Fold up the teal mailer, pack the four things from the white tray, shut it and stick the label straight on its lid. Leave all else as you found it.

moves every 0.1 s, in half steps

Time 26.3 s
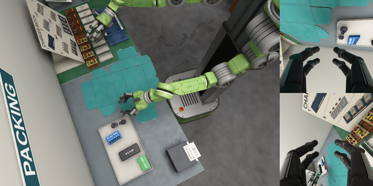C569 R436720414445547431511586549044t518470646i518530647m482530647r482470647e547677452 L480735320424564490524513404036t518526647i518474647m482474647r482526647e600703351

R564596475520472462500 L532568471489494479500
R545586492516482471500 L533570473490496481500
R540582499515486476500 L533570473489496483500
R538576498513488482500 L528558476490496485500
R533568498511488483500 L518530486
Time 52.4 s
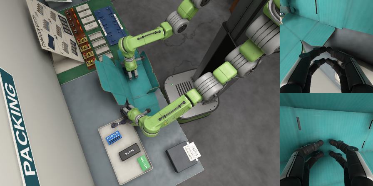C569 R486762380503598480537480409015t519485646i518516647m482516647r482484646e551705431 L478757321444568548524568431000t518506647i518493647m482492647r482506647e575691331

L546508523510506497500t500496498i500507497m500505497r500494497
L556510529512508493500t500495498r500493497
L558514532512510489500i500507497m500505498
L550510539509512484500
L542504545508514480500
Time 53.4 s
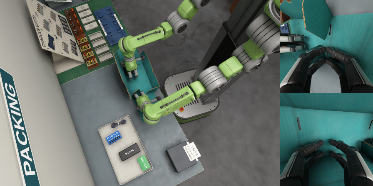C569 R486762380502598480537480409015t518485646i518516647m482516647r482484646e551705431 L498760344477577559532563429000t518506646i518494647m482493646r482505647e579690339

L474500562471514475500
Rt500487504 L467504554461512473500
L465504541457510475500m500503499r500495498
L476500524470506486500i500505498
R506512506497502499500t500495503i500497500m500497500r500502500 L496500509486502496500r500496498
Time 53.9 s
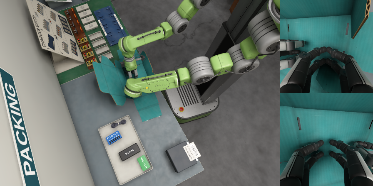C569 R486762380503598480537480409014t519486645i518516647m482516647r482484646e551705431 L491761356499594533534531411000t518506646i518494647m482492646r482505647e566684347

R502480508499506498500t500501502i500494500m500495500r500504500 L523502513488500502500m500504498
R502442512500508496500t500502502m500495500 L544500524480500506500
R511414526497506495500t500507500i500494500m500495500r500504501 L557500531476502506500t500498498r500496498
R528414544496502493500t500507499i500494500m500495500r500504500 L555498532475502504500i500504498
R537430557493498488500t500507499i500494500m500495500r500505500 L535506522483500502500
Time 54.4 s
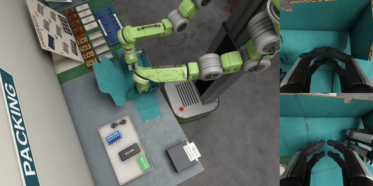C569 R488747385506597478532478408002t518491647i518509647m482509647r482489647e552705433 L502762361496599515533516407000t518507646i518494647m482492646r482505646e581687353

R540450567490496481500m500495500r500506500 L508514511m500503498
R541474576487494475500t500503500i500497499r500505500 L493518504499500498500
R543492581484492470500t500504498i500493497m500495498r500504498 L493522504t500493498i500511495m500510496r500490495
R546504586481488469500t500505498i500491497m500493497r500505497 L497522504499500498500t500483492i500526485m500526486r500476485
R546512586480486470500t500505498i500492497r500505497 Lt499474484i500538472m500538473r500464473
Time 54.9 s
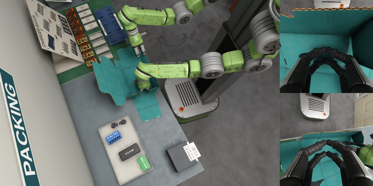C569 R501740405528590466532458415000t518494647i518506647m482506647r482493647e557700443 L502763362496599511533512406000t519504644i518494646m482492645r482503645e580687354

R547528579474482473500 Lt499474483i500539471m500538473r500463472
R543544572470480478500
R533560557466484484500i500493497e494492523
R523568542469492489500t500504498e488508520 Lt500474484i500539472
R509562525475506491500e487516518
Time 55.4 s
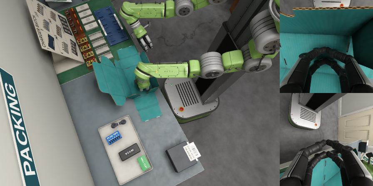C569 R513752422548571448533431435000t518494647i518506647m482505647r482493646e558693450 L502763362496599511533512406000t518503644i518494645m482493645r482502645e580687354

R497548511484518491500i500494497m500495498
R493534504490518494500 L503520501500500500500m500538473
R495520503496512497500t500504498
R498510501499506498500r500504498
Rt500503498
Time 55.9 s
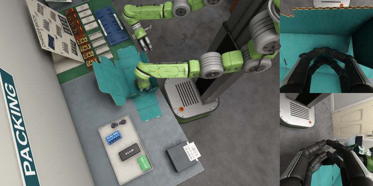C569 R512760423545563436521423439000t518494647i518506647m482505647r482493646e556697452 L502763362496599511533512406000t519503644i518494645m482493645r482502645e580688354

Ri500495497
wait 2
Ri500495498
R497502499
R496502497
Ri500495498m500496498
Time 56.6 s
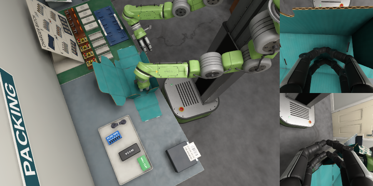C569 R511760423545563436521424439000t518494646i518506647m482505647r482493646e556697452 L502763362496599511533512406000t519503644i518494645m482493645r482502645e580688354

hold
Rt500502499r500504498
Rt500502498
R487500493500502500500m500496498
R463500481499504503500
R448498471499506507500t500503499i500496498
R445498466502508508500
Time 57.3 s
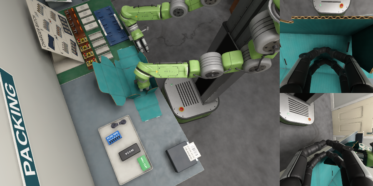C569 R505760420541564435522424439000t518493646i518506646m482505646r482493646e552698452 L502763362496599511533512406000t519503644i518494645m482493645r482502645e580688354

R450500461504508512500
R456500456505508513500
R465498451508508514500
R473498446510508515500m500497498
R486500440511508517500r500503498
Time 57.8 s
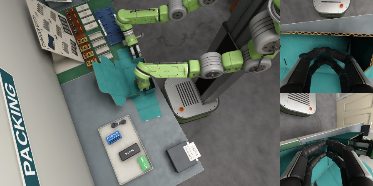C569 R494760408529572437526430433000t518493646i518506646m482505646r482493646e551699448 L502763362496599511533512406000t519503644i518494645m482493645r482502645e580688354

R496500437514508518500t500502499
R507502437518508517500
R517504439526508520500
R528504446536506521500i500497499
R533504455544506522500
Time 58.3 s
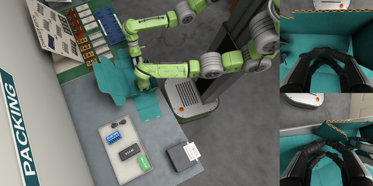C569 R496761392512588454532453418000t518493646i518505646m482505646r482492646e562702443 L502763362496599511533512406000t519503644i518494645m482493645r482502645e580688354

R527504470536504517500
R511502487517502507500
R486500491512502501500
R457498482520502499500
R445482477524500498500
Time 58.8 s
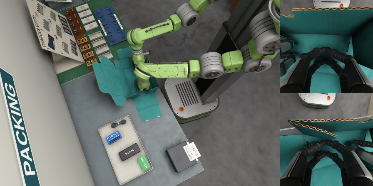C569 R495761387504597475532475409000t518493646i518506646m482505646r482492646e561701438 L502763362496599511533512406000t519503644i518494645m482493645r482502645e580688354

R453460484520500499500
R470434498511500499500
R487410509
R488414533486502499500
R473444569463504495500
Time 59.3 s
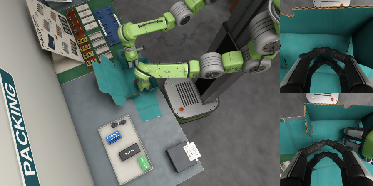C569 R488743388505598480531480407000t518493646i518506646m482505646r482492645e553693434 L502763362496599512533512406000t519503644i518494645m482493645r482502645e580688354

R459478590451504492500
R448498589448506496500
R438518579454508499500
R428536565458510502500
R421548547465512507500
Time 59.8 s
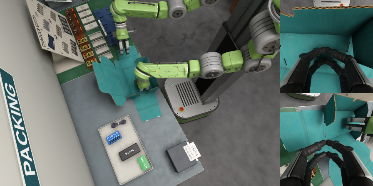C569 R473743409505580440526441423000t518493646i518506646m482505646r482492645e547695448 L502763362496599511533512406000t519503644i518494645m482493645r482502645e580688354

R416550529474514511500
R415544502485516515500
R417538476495516516500
R435532460499514514500
R466526453498508510500
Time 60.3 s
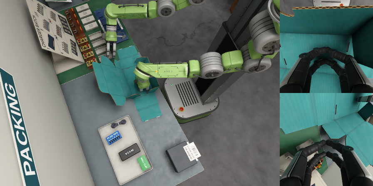C569 R452754408488570429524433430000t518493646i518506646m482505646r482492645e534694450 L502763362496599511533512406000t519503644i518494645m482493645r482502645e580688354

R486522457498504505500
R493514470
R498508483501502502500
hold
hold
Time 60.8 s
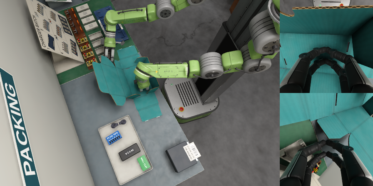C569 R449757402485569429524433430000t518493646i518506646m482505646r482492645e533695448 L502763362496599511533512406000t519503644i518494645m482493645r482502645e580688354

hold
hold
hold
R526504506497498495500
R552506513497494490500r500504499
R562508514495490487500
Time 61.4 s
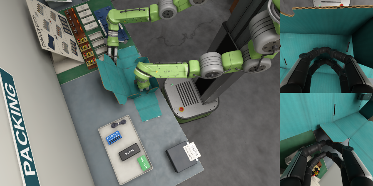C569 R456757404490569428523431431000t518493646i518506646m482505646r482492646e537696449 L502763362496599511533512406000t519503644i518494645m482493645r482502645e580688354

R565514511495488482500
R561512504499486478500
R558508494506486477500
R558504481511486478500
R554500469516486483500
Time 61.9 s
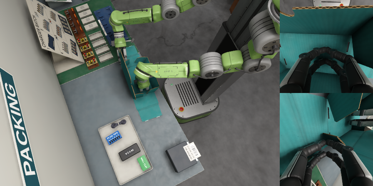C569 R473760402511571431518430431000t518493646i518505646m482506646r482493646e540697448 L502763362496599511533512406000t519503644i518494645m482493645r482502645e580688354

R547496457521488489500
R540496447523488492500
R530498441529486496500
R519502438540484499500
R508506439548486504500
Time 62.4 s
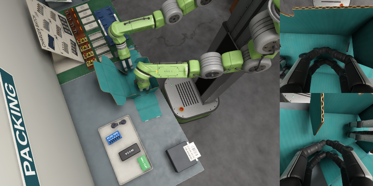C569 R482760388522587457524452416000t518493646i518506646m482505645r482492646e541694438 L502763362496599511533512406000t519503644i518494645m482493645r482502645e580688354

R499506446548490509500
R496502468532496508500
R502500490513498507500
R523502506510498510500r500503499
R546504509518498517500
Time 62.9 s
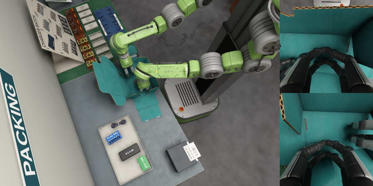C569 R485761384515597479530476408000t518493646i518506646m482505646r482492646e542693430 L502763362496599511533512406000t519503644i518494645m482493645r482502645e580688354

R553496510522500520500
R546484509519500519500t500502499i500498499
R529462507511498512500t500497499i500503499m500502499r500499499
R511442508t500489500i500512501m500511501r500491500
R498428508497500499500t500484501i500517501m500516501r500486501
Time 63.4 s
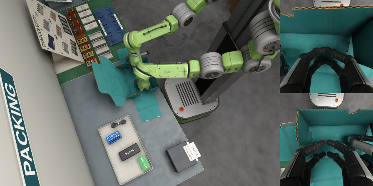C569 R493751386503600491533490406010t518486646i518512646m482511646r482488646e556695433 L502763362496599511533512406000t519503644i518494645m482493645r482502645e580688354

R488426511496500500500t500488501e495484503 Le503504501
R465448519499500514500i500508500
R442478527502502529500t500499500i500502500m500503500
R436494529504502532500t500501500
R442498527503502528500i500499500m500499500r500501500
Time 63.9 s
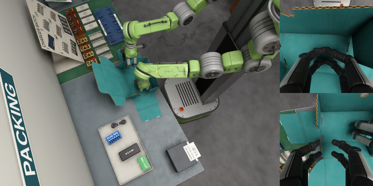C569 R481742393484598491534496406029t518478646i518522647m482522647r482478647e557695435 L502763362496599511533512406000t519503644i518494645m482493645r482502645e580688354

R458498520502502521500
R474500511500500513500t500501500i500499500
R488500504501500506500t500501500
R496500502i500499500
Rt500501500i500499500
hold
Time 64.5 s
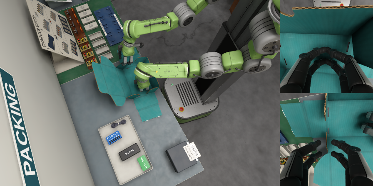C569 R476741395476597492533500406026t518479646i518521647m482521647r482480647e557697436 L502763362496599511533512406000t519503644i518494645m482493645r482502645e580688354

R497506499t500502500i500497500m500497500r500503500 Lt500476486i500537475m500535477r500466476
R494524497t500501500i500497499m500498500r500503499 Lt500481490i500531482m500529483r500472482
R490544494t500505499i500492498m500493498r500508498 Lt500484493i500527486m500525487r500476487
R488554495t500503500i500497500m500497500r500503500 Lt500486494i500523488m500522489r500479489
R488552495t500503499i500496499m500496499r500504499 Lt499488495i500521490m500519491r500482491
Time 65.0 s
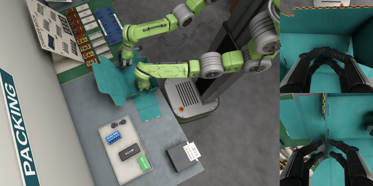C569 R474749394476597492533500406016t518483646i518515646m482516646r482485646e556699435 L502763362496599511533512406000t519503645i518494646m482492646r482502645e580688354

R495534498t500500501i500500501m500500501r500500501 Lt499489496i500520491m500518492r500483492
R500512500t500503501i500496501m500497501r500504501 Lt499490496i500518492m500517492r500485492
Rt500503501m500497501r500503501 Lt499491496m500516493r500486493
Rt500505500i500495500m500495500r500505500 Li500517492m500515493
Rt500506500i500494500m500494500r500506500 Lt499492497i500517493r500487494
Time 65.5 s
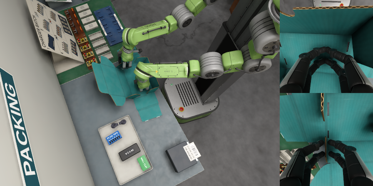C569 R474753394476597492533500406008t518487647i518511647m482512647r482489647e556699435 L502763362496599511533512406000t519503645i518493646m482492646r482502646e580688354

R500502500t500506500i500494500m500495500r500506500 Li500516493
R510506502t500505500i500494500m500495500r500505500 Lm500514494r500488494
R520510503t500502499i500497499m500496499r500503499
R524516507t500505497i500492496m500492496r500507496
R524520507500500500500t500508495i500487492m500487493r500512493 L503516501t499493497
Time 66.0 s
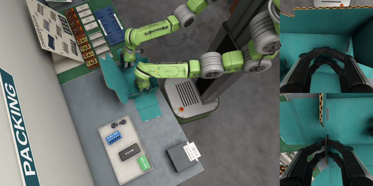C569 R477755394476597492533500406000t518491647i518507647m482508647r482493647e560701437 L502763362496599511533512406000t519503645i518493646m482492646r482502646e580688354

R522524507t500509495i500487492r500513493 L501490497i500515493
R520526508i500488494 L498458492497500499500
R517520507r500512495 L498428483496500500500t500498498i500508496m500507496r500496497
R512512505 L507420478t500510500i500494499m500495499r500509500
L516432471495500498500t500517501i500485500m500486500r500518501
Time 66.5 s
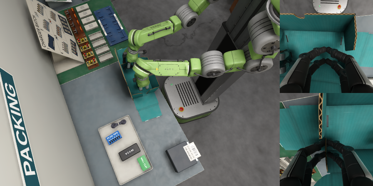C569 R480759395474596491533500406000t518492646i518507646m482508645r482494645e564702439 L501750359496599509533510406000t518507646i518493646m482492646r482505646e581683354

L520448462491500496500t500516501i500484501m500485501r500518501
L520468457490500494500i500488501m500489501
L519486458490500494500
L517496468491500496500
L510498481
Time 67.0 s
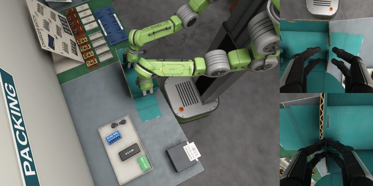C569 R480759395474596491533500406000t518492646i518507646m482507645r482494645e564702439 L506743349500600501533501406029t518523647i518477647m482477646r482523647e583680353

L505498493497500499500
hold
hold
hold
Rm500490496r500510496 L502526499500502500500t500499500i500502500m500501500r500498500
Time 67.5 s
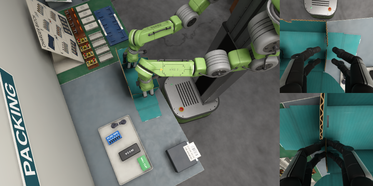C569 R480759395474596491533500406000t518492646i518507646m482507645r482494645e564702439 L507742347500600500533500406030t518523647i518477647m482477647r482523647e584680352

Rt501507497m500491497r500509497 L501552497t500495499i500507498m500507498r500493498
Ri500489495 L501560497t500498500i500502500m500502500r500498500
Rm500492497 L500550500t500496500i500505500m500504500r500496500
Rr500509497 L501530502t500496501m500503501r500497501
Ri500490495 L501510502i500504500r500496500
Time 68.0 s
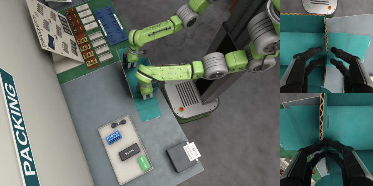C569 R480759395475596491533500406000t518492646i518507646m482508645r482493646e564702439 L507755347501600500532500405019t518518647i518483646m482482646r482518646e583685352

Rr500508497 Lt500495500i500505500m500504500r500495500
Rm500492498 Lt500494500m500505500r500495500
Lt500494500i500505500m500505500r500496500
Lt500495500i500505500m500505500r500495500
Lt500494500i500505500m500505500r500495500
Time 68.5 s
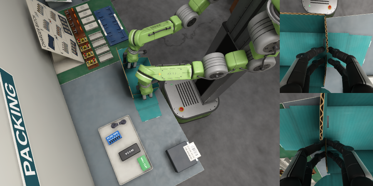C569 R481759395475596491533500406000t518492646i518507646m482508646r482493646e564702439 L506755347500600500532500405005t518510647i518489647m482488647r482512646e583685352

L500500500t500494500i500505500m500505500r500495500
L497508499t500498500i500505500m500505500r500495500
L493516499t500500499i500500499m500505500r500495500
L493522499500502500500t500495498i500506498m500504498r500496498
L493522499t500490496i500510495m500509495r500491495
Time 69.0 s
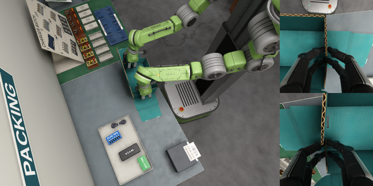C569 R481759395475596491533500406000t518492646i518507646m482508646r482493646e564702439 L505758347500600500532500405000t518507647i518491647m482492647r482508647e581686352

L494524501i500511496m500509495r500490495
L496524500i500511495
L496526502
L498526501
L500520500
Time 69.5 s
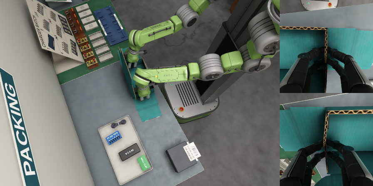C569 R481760396475596491533500406000t519492646i518507646m482508646r482493646e564702439 L503762347500600500531500405000t518505647i518491646m482493646r482507646e579687352

hold
hold
R500498500t500505498i500492497m500494498r500506498 Lt500490496i500515494m500513495r500487494
Rt500502499i500497499m500498499r500502499 Lt500482490i500527485m500525486r500475485
Rt500499500i500501500m500501500r500499500 Lt500473482i500539473m500536474r500463473
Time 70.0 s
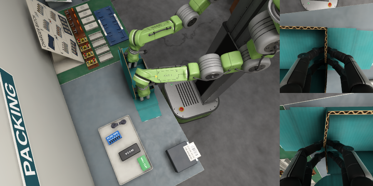C569 R481759396475596491533500406000t519492646i518507647m482508647r482493646e564702439 L503762347500600500531500405000t519505646i518491646m482493646r482507646e578687352

R500494500t500499500i500501500m500501500r500499500 Lt500472481i500540472m500537473r500462472
R507464505497500495500t500498500i500502500m500502500r500498500
R513432511494500489500t500498500i500502500m500502500r500498500 Lr500463473
R509420525486500482500t500495500i500507500m500506500r500494500
R500426543481502476500t500492500i500510500m500508500r500491500
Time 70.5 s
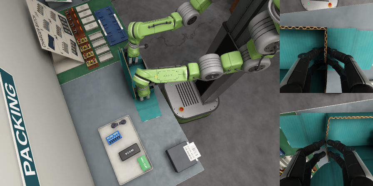C569 R484748398482597486533493406007t519488647i518511647m482512647r482490646e563699440 L503763347500600500531500405000t519504645i518492646m482494645r482506645e578687352

R484444563475500475500r500492500
R470466580471500479500r500494500 L501516502501498502500
R460482591470500486500m500502500 L504514498513496511500
R459492597472500490500t500503500i500496500m500497500r500502500 L505512497525496521500
R461498596477502494500t500505500i500494500m500495500r500504500 L506512494529494525500
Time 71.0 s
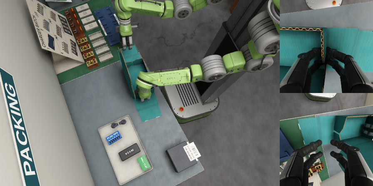C569 R477739419498592461530464412021t519482647i518518647m482518647r482482646e554694447 L503762346493599509532511406000t519503645i518491646m482494645r482506645e583688351

R463502597480502497500t500505500m500495500 L506510494532494526500
R464506598483502498500t500501500i500498499m500498499r500501500 L505510497532494526500
R466510593486502499500t500506497i500491496m500491496r500509497 L505508497530494527500
R482532555490502498500t500501500i500499500m500499500r500501500 L505506497531492529500
R497552515494500497500t500503499i500496499m500496499r500504499 L507504496531492529500t499475485i500541471m500539472
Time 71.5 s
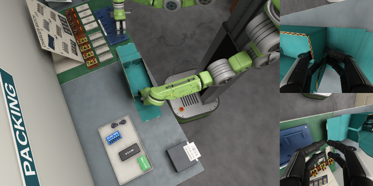C569 R468742442499585447527449419004t519489645i518509645m482510645r482489645e544691458 L504762345472589536531544415000t519502644i518490647m482493646r482505645e593692348

R504558495496500497500t500506498i500491497m500491497r500508497 L507504496528494526500
R504550491496502500500t500499501i500503501m500502501r500499501 L506504499524496524500
R503536494m500505502 L504504500518496517500i500542470m500539470
R502522499 L503504501511496512500
R503510501500500500500 L502504504506496508500
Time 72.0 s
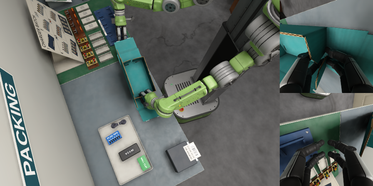C569 R469754441500583444526446420008t519488647i518512646m482512646r482488646e543695458 L504762344459576550525563426000t519501644i518490647m482492646r482505645e597695347

hold
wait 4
R503498501 L501504506
hold
hold
hold
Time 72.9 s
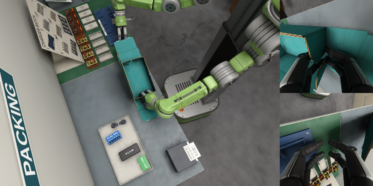C569 R469754441500583444526446420009t519488647i518513646m482513646r482488646e544695458 L504762344458575551525563427000t519501644i518490647m482492646r482505645e597695347

R500488479486498496500 Lt499477485m500540469r500464474
R500476457473494492500
R503476451469494489500
R507482453468496487500
R510488456469498489500
